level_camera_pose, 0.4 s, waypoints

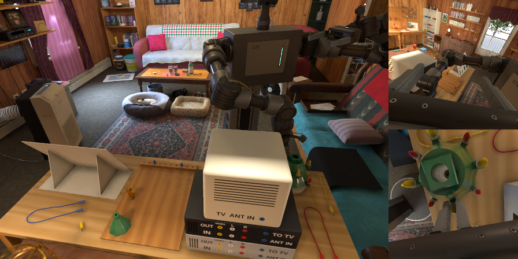R 375 706 802, 14 99 -2, -12 0 -99, 12. L 492 209 933, -95 14 -29, -29 0 96, 110. Camera 1600, -2 54 84, 100 3 0
R594676450514599498488500401012 L623552483405514471471500596110

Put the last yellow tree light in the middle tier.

R594677450514599498488500401042
